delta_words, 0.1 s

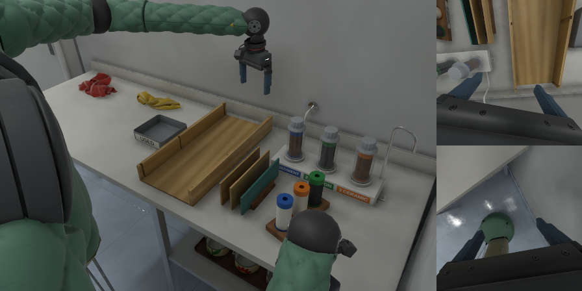R 132 673 387, 0 100 0, 59 0 -81, 110. L 95 524 1091, 0 100 0, -59 0 81, 110. Base. Camera 804, -3 58 82, 100 6 0

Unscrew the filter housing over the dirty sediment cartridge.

R left 1 near 1 tipaway 0 L left 1 up 1 near 1 tipaway 0 B517506491
